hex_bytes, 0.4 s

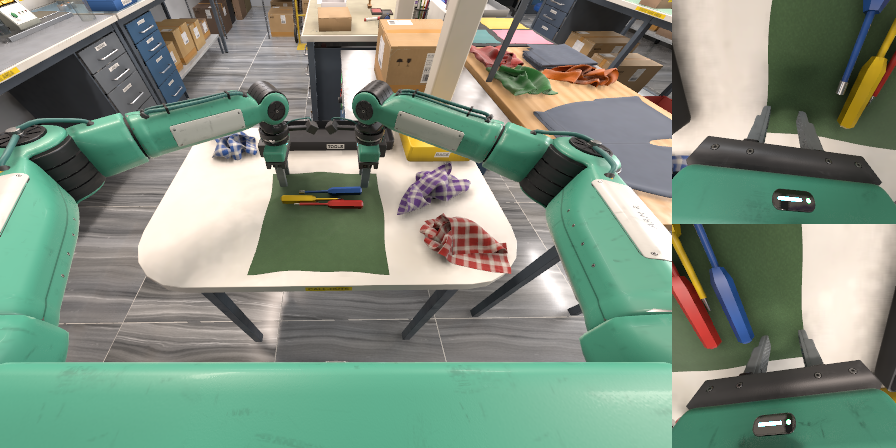R 78 467 528, -1 100 -1, 0 1 100, 42. L -146 469 532, 0 100 0, 0 0 -100, 39. Base. Head 0 52. Camera 483, 0 79 61, 100 0 0

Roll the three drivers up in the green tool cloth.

7F97F98358008008009EA7FC801806800800800A59800800800800800
